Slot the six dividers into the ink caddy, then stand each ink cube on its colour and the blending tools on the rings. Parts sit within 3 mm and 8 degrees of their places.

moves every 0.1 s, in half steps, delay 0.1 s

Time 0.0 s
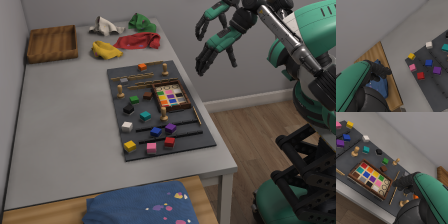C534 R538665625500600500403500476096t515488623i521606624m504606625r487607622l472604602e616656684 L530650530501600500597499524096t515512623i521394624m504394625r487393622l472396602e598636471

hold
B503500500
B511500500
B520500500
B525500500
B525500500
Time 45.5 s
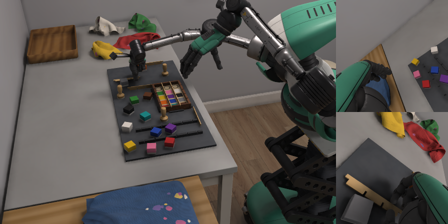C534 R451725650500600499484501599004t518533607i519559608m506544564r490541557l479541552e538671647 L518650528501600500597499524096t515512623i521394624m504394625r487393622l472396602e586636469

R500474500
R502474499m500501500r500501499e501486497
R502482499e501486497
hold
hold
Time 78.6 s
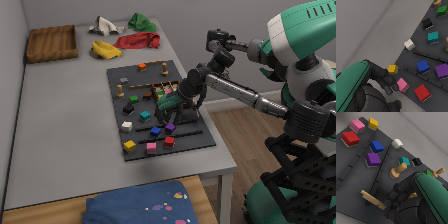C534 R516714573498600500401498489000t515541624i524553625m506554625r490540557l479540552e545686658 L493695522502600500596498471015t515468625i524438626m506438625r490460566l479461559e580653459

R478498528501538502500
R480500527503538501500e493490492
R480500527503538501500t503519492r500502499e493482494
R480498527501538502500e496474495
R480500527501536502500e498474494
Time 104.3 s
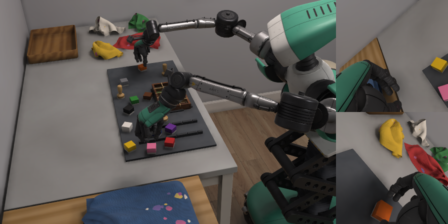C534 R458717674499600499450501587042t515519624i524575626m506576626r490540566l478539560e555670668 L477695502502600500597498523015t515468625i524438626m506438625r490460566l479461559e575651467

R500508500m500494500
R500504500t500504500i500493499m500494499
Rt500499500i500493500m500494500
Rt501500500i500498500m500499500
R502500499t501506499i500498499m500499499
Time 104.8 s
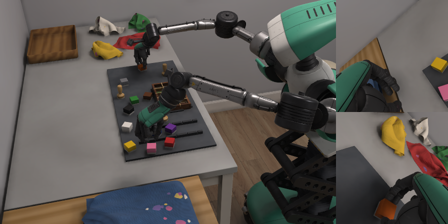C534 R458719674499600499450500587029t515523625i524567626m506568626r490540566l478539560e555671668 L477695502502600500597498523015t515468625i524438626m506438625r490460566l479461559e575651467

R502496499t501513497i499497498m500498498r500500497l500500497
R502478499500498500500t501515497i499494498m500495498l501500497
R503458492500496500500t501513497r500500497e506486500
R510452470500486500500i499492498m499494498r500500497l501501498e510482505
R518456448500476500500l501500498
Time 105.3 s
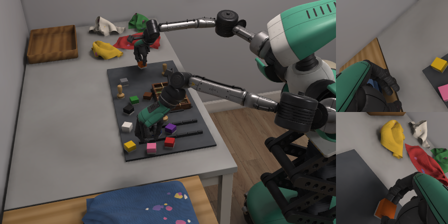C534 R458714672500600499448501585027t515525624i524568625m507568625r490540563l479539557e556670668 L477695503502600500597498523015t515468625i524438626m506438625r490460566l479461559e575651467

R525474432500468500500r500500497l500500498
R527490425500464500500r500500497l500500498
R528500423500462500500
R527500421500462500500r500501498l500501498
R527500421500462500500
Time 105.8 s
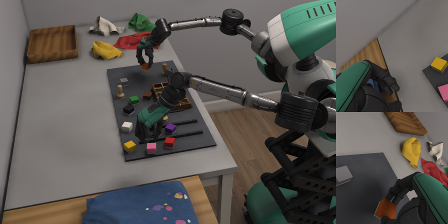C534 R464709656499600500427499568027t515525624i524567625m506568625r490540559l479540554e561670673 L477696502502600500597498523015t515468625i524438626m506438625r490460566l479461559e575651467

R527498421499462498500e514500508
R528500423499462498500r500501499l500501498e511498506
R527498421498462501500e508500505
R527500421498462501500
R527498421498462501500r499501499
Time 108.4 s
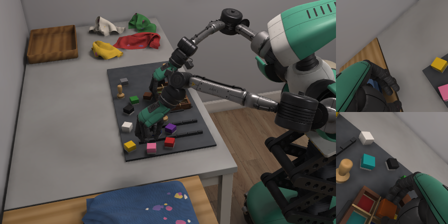C534 R484715597498600500402498479027t514525624i524567625m506568625r490543556l478542551e560669671 L477695502502600500597498523015t515468625i524438626m506438625r490460566l479461559e575651467

R500510500t501500500i500501500m500501500
Rt501499500i500502500m500502500
Rt501499500i500503500m500502500
Rt500498500i500503500m500503500
Rt500495500i500506500m500505500r500500502l500499501
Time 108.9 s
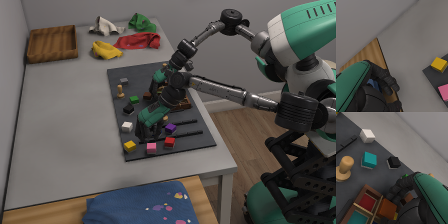C534 R484716597498600500402498479032t515523624i524570626m506570625r490542556l478542551e560670671 L477695502502600500597498523015t515468625i524438626m506438625r490460566l479461559e575651467

Rr500500504l500499503
Rt500497500m500503500r500499507l500499503
R502492499l501499506
R503472497r500500504l501499504
R503452486500502500500r500500502l500500503
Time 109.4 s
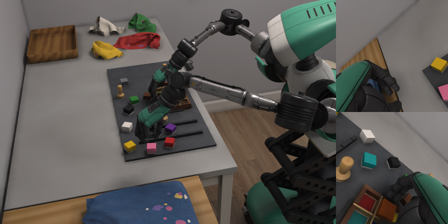C534 R484715597498600500402498479042t515518624i524575626m506575625r490541563l478540556e560670671 L477696502502600500597498523015t515468625i524438626m506438625r490460566l479461559e575651467

R505444457500508500500r500500502l500500502e478460472
R506450427500514500500
R508470405500518500500
R510490393500520500500r500499501l501500501
R509498389498520501500e446456405
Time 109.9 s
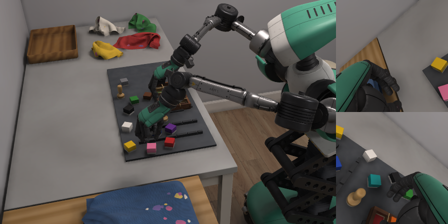C534 R486705580498600500401498490042t515518624i524575626m506575625r490541565l478540559e552660662 L477695502502600500597498523015t515468625i524438626m506438625r490460566l479461559e575651467

R509498389498520501500e454456398
R511496389500520500500e461462393
R511498389500520500500e464476385
R511498389498520501500e472484382
R510502391498518501500e481490383
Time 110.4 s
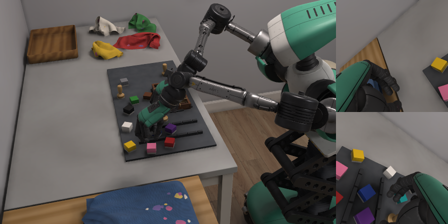C534 R488705551499600500400499509042t515518624i524575626m506575625r490540566l479540559e540650634 L477696502502600500597498523015t515468625i524438626m506438625r490460566l479461559e575651467

R510508398498518501500e487500389
R510522415500516500500e494508406
R506536448
R500538478
R499524496498500501500
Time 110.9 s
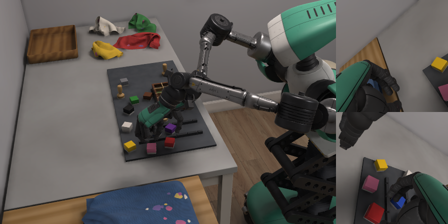C534 R490710530500600500402500521042t515518624i524575626m506575625r490540566l479540559e537651608 L477696502502600500597498523015t515468625i524438626m506438625r490460566l479461559e575651467

hold
hold
hold
R502510499
R503520497499502498500
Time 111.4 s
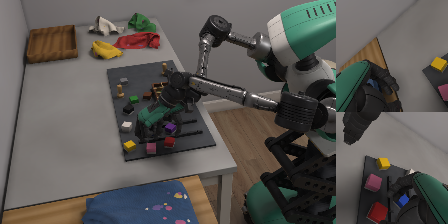C534 R490712530499600499402499521042t515518624i524575626m506575625r490540566l479540559e536653607 L477695502502600500597498523015t515468625i524438626m506438625r490460566l479461559e575651467

R503526497
R501526497t500503500i500497500m500497500
R502520499t500505500i500494500m500495500
R502512499t500505500
R500506500t500504500i500494500m500495500
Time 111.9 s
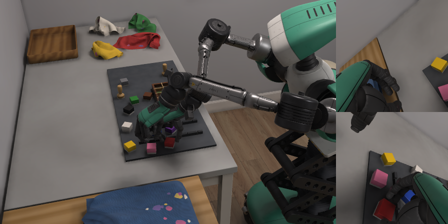C534 R491718529500600499402500522035t515521624i524571626m506571625r490540566l479540559e535655606 L477696502502600500597498523015t515468625i524438626m506438625r490460566l479461559e575651467

Rt500504500i500494500m500495500
Rt500504500i500494500m500495500
Rt500502499i500498499m500499499
R503496501t501507499i499497499m500498499r500500498l500500499
R501478502t501513497i499495498m500496498r500500497l500500497
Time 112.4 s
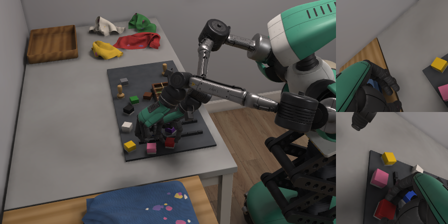C534 R491719529500600499402500522029t515523624i524567626m506568625r490540566l479540559e535656606 L477695502502600500597498523015t515468625i524438626m506438625r490460566l479461559e575651467

R500454506t501514497i499494498m500495498r500500497e508478505
R499434520500496500500t501514497i499492498m500494498r500500497l501500498e514466525
R498422539500492500500t501513497r500500497l501501498
R495434566500486500500r500500497l501501498
R494456590500482500500r500500497l500500498
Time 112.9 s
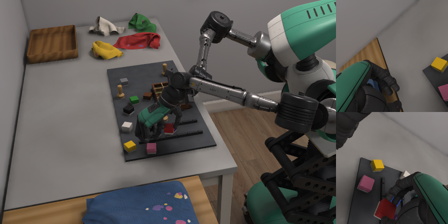C534 R490705535500600499402500518027t515525624i523567625m506567625r490540561l479540555e537650611 L477696502502600500597498523015t515468625i524438626m506438625r490460566l479461559e575651467

R495480603500478500500r500501497l500500498
R493492605500478500500e524512617
R493498605500478500500r500501498l500501498e532516612
R494498607502478499500e538526610
R494500607502476499500e543538606
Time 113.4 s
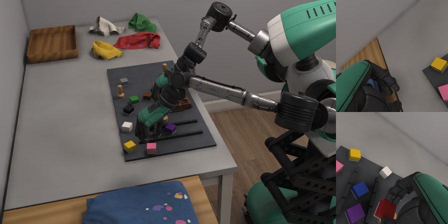C534 R488701562499600499400499498027t515525624i523567625m506567625r490541558l479541552e542651641 L477696502502600500597498523015t515468625i524438626m506438625r490460566l479461559e575651467

R493502605500478500500r499501499l500501499e548542597
R494514596500480500500e549542584
R496524583500482500500
R497536553502488499500r500502499
R499540524
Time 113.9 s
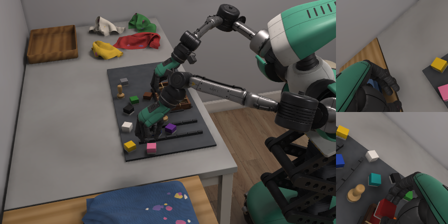C534 R487704587498600498402498480027t515525624i523567625m506567625r490542556l478542551e555662665 L477695503502600500597498523015t515468625i524438626m506438625r490460566l479461559e575651467

R500526506
R500508500500500500500
hold
hold
hold
hold
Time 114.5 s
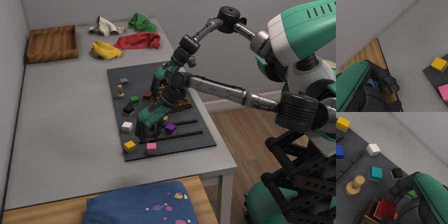C534 R486709588498600499402498478027t515525624i523567625m506567625r490543556l478542551e556665667 L477695502502600500597498523015t515468625i524438626m506438625r490460566l479461559e575651467

R502508499499504503500
R501516497499506503500
R501520497
R500520500
R500522500
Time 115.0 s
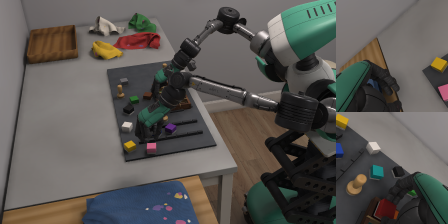C534 R486712588497600499402497481027t515525624i523567625m506567625r490543556l478542551e556666667 L477695502502600500597498523015t515468625i524438626m506438625r490460566l479461559e575651467

R502520499t501510498i500495499m500496499
R502514499t500503500i500498500m500499500
R500510500t500499500i500501500m500501500
Rt500499500m500501500
Rt500498500i500502500m500502500
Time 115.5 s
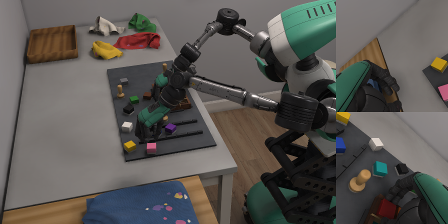C534 R486716588497600499402497481030t514523625i524568626m506569625r490543556l478542551e555667667 L477695502502600500597498523015t515468625i524438626m506438625r490460566l479461559e575651467

Rt500498500i500503500m500502500
Rt500495500i500507500m500505500r500499501l500499501
Rt500496500m500505500r500499502l500500503
Rr500498506l500499504
R501496502t501499500r500499504l501498506 L504498500
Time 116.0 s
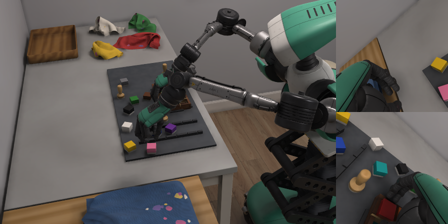C534 R486716588497600499402497481041t514518625i524575626m506574625r490542558l478542553e555668667 L477696502502600500597498523015t515468625i524438626m506438625r490460566l479461559e575651467

R498480501r500497504 L524500506
R496464500500496500500r500498503l500500502 L547500512
R480462497500486500500r500499503l500500502 L576498518
R462472495500476500500e491486488 L595496523502500499500e553484458
R448486494500468500500r500500502 L604498526e556482461
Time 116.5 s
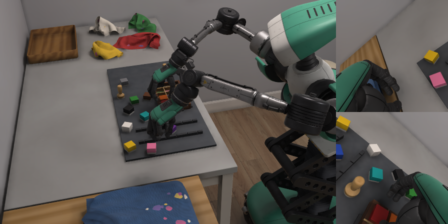C534 R483710588498600498403497475042t515518625i524575626m506575625r490539564l478540559e555666667 L488695505501600500597499523015t515468625i524438626m506438625r490460566l479461559e581649462

R442494494502466499500r500501501l501499501 L610500528e557486463
R441498493502466499500r500501501 L612500530e554490466
R441498493500466500500r500501501 L612500530e543508466
R442500494500464500500 L611498528500500496500e536516467
R442500494501464502500 L606500525e527522470
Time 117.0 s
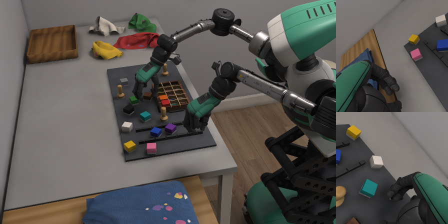C534 R468709586499600499416499446042t515518625i524575626m506575625r490540566l479539560e549665660 L517695512500600500597500523015t515468625i524438626m506438625r490460566l479461559e595647452

R441498493499466503500 L590498523
R444498494501466502500 L571498518
R447500495502466499500 L540498510
R450502493500470500500
R466516494501480502500
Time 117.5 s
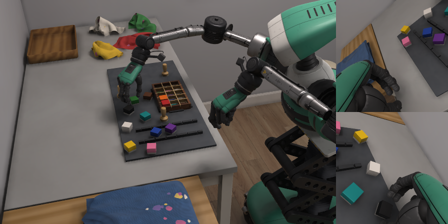C534 R453709584500600499437499423042t515518625i524575626m506575625r490540566l479539560e540668648 L535694516501600500597499523015t515468625i524438626m506438625r490460566l479461559e601650447

R480526499501488502500
R494518500
hold
hold
hold
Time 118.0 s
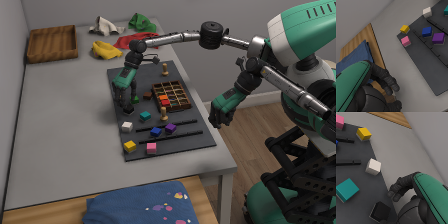C534 R449713583499600499443498418042t515518625i524575626m506575625r490540566l479539560e536672642 L535694516502600500597498523015t515468625i524438626m506438625r490460566l479461559e601650447

R499508503498500501500
R497518503496500501500
R498524501
R499524498t500503500i500496500m500497500
R502518499t500505500i500494500m500495500
